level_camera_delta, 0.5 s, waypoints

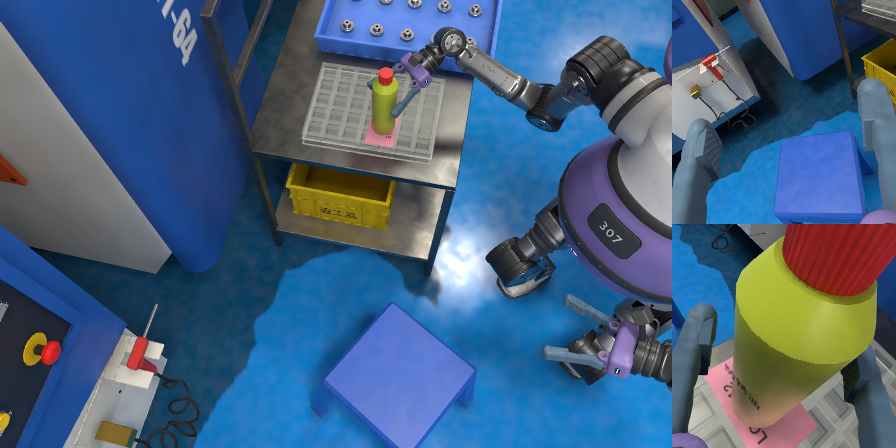R 76 1155 932, -78 42 -47, -52 0 86, 92. L 354 988 284, -84 28 46, 52 16 84, 100. Camera 1989, -4 89 45, 100 4 0

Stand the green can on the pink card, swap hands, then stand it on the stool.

R499553499500500500500
